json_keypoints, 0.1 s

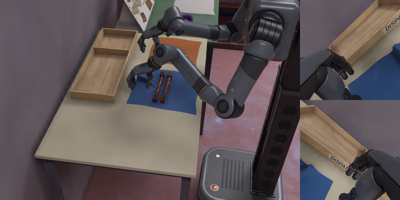R 563 -107 115, 4 -3 -100, 100 1 4, 41, tips 17 19 123, 26 76 125, 6 77 124, -15 78 121. L 550 132 81, 3 4 -100, -100 2 -3, 46, tips 17 -16 124, 26 -78 125, 6 -78 125, -15 -78 121. Base. Camera 227 1426 1120, 16 -75 -65, -98 -21 0
{"right": {"points": [558.6, -103.2, 234.8, 533.1, -106.9, 113.7, 593.7, -106.4, 116.1], "thumb": [17.3, 19.4, 123.5], "index": [26.2, 75.7, 124.6], "middle": [5.6, 77.4, 124.3], "ring": [-15.4, 78.2, 121.2]}, "left": {"points": [547.1, 127.0, 200.4, 517.3, 132.7, 79.7, 583.3, 131.7, 81.5], "thumb": [16.8, -15.7, 123.6], "index": [26.4, -78.1, 124.8], "middle": [5.6, -78.4, 125.0], "ring": [-15.4, -78.3, 121.3]}, "base": [0.0, 0.0, 0.000]}

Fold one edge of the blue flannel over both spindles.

{"right": {"points": [568.7, -73.5, 197.5, 541.0, -79.3, 76.3, 606.9, -78.8, 79.2], "thumb": [17.3, 15.4, 123.6], "index": [26.2, 78.2, 124.6], "middle": [5.6, 77.7, 124.5], "ring": [-15.7, 77.9, 121.2]}, "left": {"points": [564.8, 150.3, 189.2, 534.5, 156.5, 68.6, 600.8, 156.6, 70.2], "thumb": [16.9, -15.5, 123.6], "index": [26.4, -78.2, 124.7], "middle": [5.6, -78.5, 124.9], "ring": [-15.3, -77.6, 121.3]}}
